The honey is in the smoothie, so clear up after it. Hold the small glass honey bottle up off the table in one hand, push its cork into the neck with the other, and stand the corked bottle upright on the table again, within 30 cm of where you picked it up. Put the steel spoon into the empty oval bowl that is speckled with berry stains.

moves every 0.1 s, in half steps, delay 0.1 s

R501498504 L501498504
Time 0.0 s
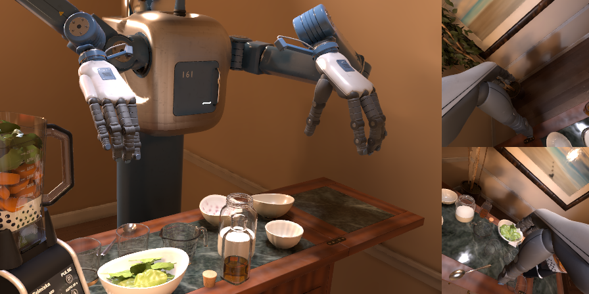C517 R443585527500600500559500420136t521485675i530648677m506649678r482650673l460647646e335476599 L571572522500600500441500580136t521515675i530351677m506351678r482350673l460353646e608552638

R501494504 L501494504
R501488504e504494489 L501486504e495490496
R499476502e502482488 L499476504e495480496
R499464504e502470486 L499464504e497468497
R501456504e502462488 L501456504e497460497
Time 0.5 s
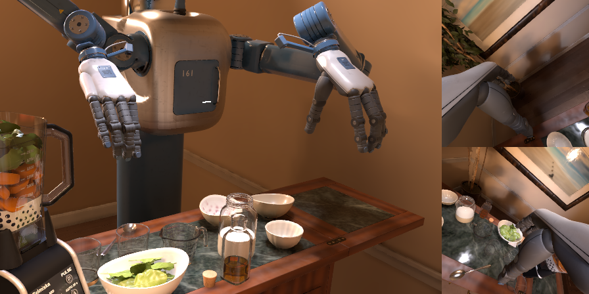C517 R443582527501600501559500420136t521485675i530648677m506649678r482650673l460647646e335472599 L571569522500600500441500580136t521515675i530351677m506351678r482350673l460353646e607548638

R501448504e504456493 L501448504e496454494
R501442504e504456495 L501442504e494452494
R501446504e503456492 L501446503e496454494
R501448504e503456491 L501448503e496454494
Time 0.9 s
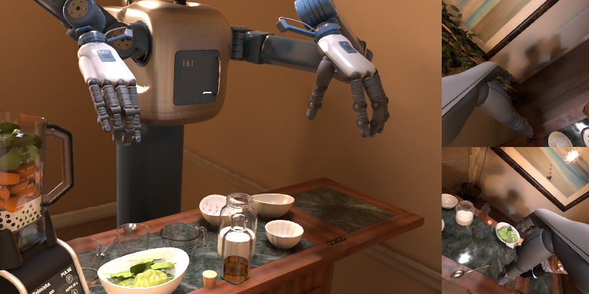C517 R444572527501600501559500420136t521485675i530648677m506649678r482650673l460647646e335463600 L571559522500600500441500580136t521515675i530351677m506351678r482350673l460353646e607538638

R499456502e504458487 L501458504e497458497
R499454502e504460489 L499456504e497458497
R501458504e502462486 L501458504e497460497
R501454504e502460488 L501452504e496458494
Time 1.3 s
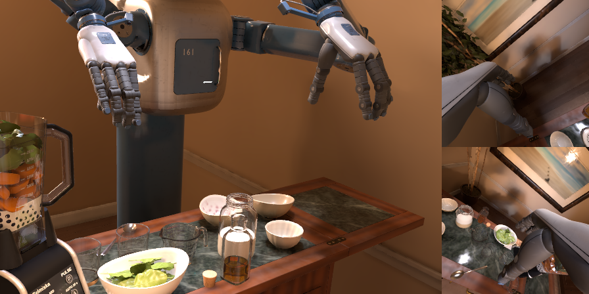C517 R443563527501600501559500420136t521485675i530648677m506649678r482650673l460647646e335454600 L571550522500600500441500581136t521515675i530351677m506351678r482350673l460353646e607529638

R501452504e504458489 L501450504e495456496
R499452504e504458489 L501452504e496456494
R501452504e502458488 L501454504e495458496
R501452504e502458488 L501454504e495456496
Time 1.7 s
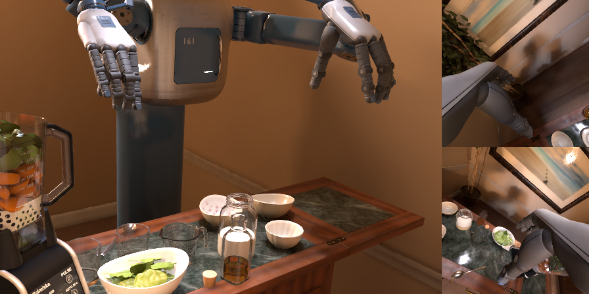C517 R443554527500600501559500420136t521485675i530648677m506649678r482650673l460647646e335445600 L571541522500600500441500580136t521515675i530351677m506351678r482350673l460353646e607520638

R501452504e504458489 L499452504e495456496
R499456504e502460486 L501456504e497458497
R501454504e502458486 L501454504e497456497
R501452504e504458487 L501452504e497454497
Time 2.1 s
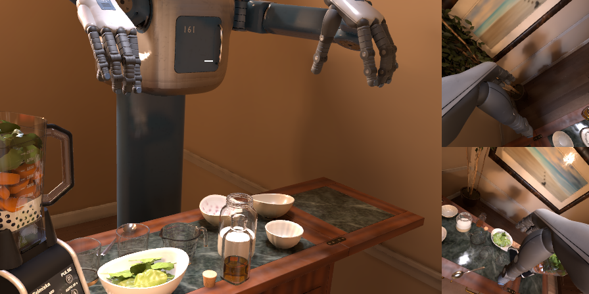C517 R443545527501600501559500420136t521485675i530648677m506649678r482650673l460647646e335436600 L571532522500600500441500580136t521515675i530351677m506351678r482350673l460353646e607511638

R501452504e504458489 L501452504e496456494
R499452504e504460489 L501452504e496458494
R501454504e502460486 L501456504e496460494
R501456504e503460484 L499456504e495458496
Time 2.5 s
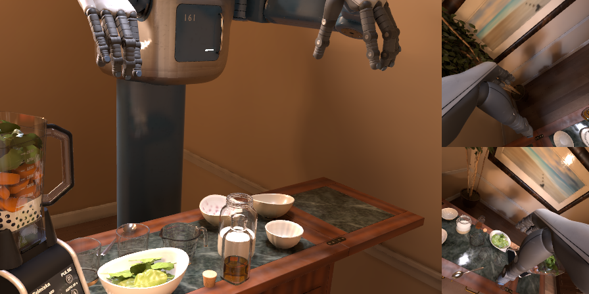C517 R443536527501600501559500420136t521485675i530648677m506649678r482650673l460647646e335427600 L571522522500600500441500580136t521515675i530351677m506351678r482350673l460353646e607502638

R501462504e504462480 L501462504e497460497
R499472504e502470480 L501470504e497468497
R501482504e504484482 L501482504e497482497
R501492504
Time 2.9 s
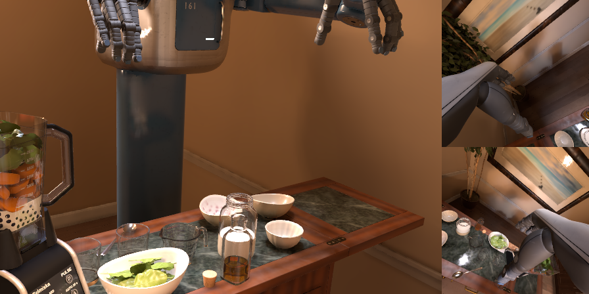C517 R443529527500600501559500420136t521485675i530648677m506649678r482650673l460647646e335420599 L571516522500600500441500581136t521515675i530351677m506351678r482350673l460353646e608495638

hold
hold
hold
hold
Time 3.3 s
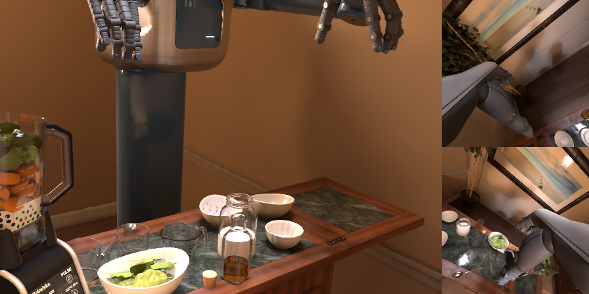C517 R443529527501600501559500420136t521485675i530648677m506649678r482650673l460647646e335420599 L571516521500600500441500581136t521515675i530351677m506351678r482350673l460353646e608495638

hold
Ri501500500r500493501l500499500
Ri502500500m501500500r500461498l502479508
Ri503500500m503500500r502417467l507436502
Rr503422431l510414467
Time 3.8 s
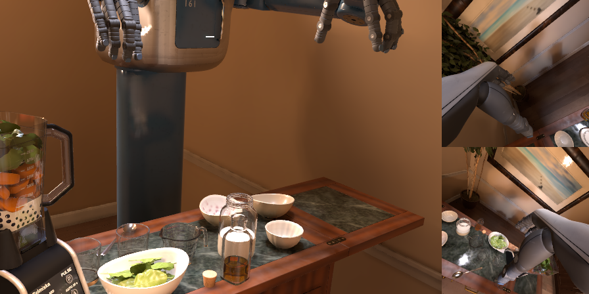C517 R443529527501600501559500420136t521485675i532648677m507649678r483598666l463615655e335420599 L571516522500600500441500580136t521515675i530351677m506351678r482350673l460353646e608495638

Rm502500500r502458431l506439435
Rr501493460l502479443
Rr501500488
Rr501501496l502500496
